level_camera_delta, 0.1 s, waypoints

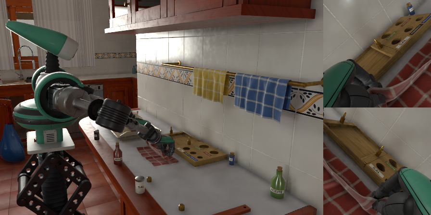R 12 537 1257, 12 96 24, 67 -26 70, 0, tips 12 50 123, 23 53 126, 3 55 127, -12 47 121, -28 49 109. L -82 530 1454, 27 96 -6, -96 26 -11, 0, tips 17 -45 125, 22 -56 127, 4 -45 125, -13 -47 121, -28 -49 109. Base. Camera 591, 0 23 97, 100 1 0

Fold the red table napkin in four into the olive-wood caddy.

R488513494509500491500t508532480i496476488m502485492r500500500l500500500 L483513493501500487500t504462477i497526488m502509495l500500500 B501501500
